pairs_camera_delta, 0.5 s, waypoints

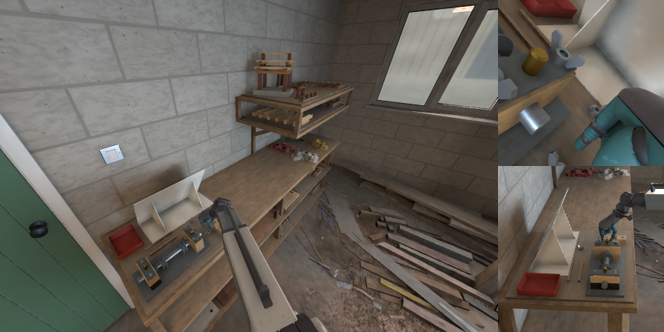R -237 341 1000, 0 85 53, -90 -23 36, 10, tips 15 25 122, 16 68 123, 7 32 73, -8 29 68, -17 30 59. Base. Camera 1685, 0 -85 -53

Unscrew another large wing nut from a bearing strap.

position x=-7 y=-26 z=-53 rotation rx=-0.3 ry=-15.7 rz=-9.8 grip=+15 thumb thumb_x=+0 thumb_y=-8 thumb_z=+0 index index_x=-1 index_y=+11 index_z=+0 middle middle_x=+0 middle_y=+2 middle_z=+9 ring ring_x=-1 ring_y=+2 ring_z=+7 little little_x=-1 little_y=+2 little_z=+8 | base forward=+0 left=+0 turn_left=+0.0
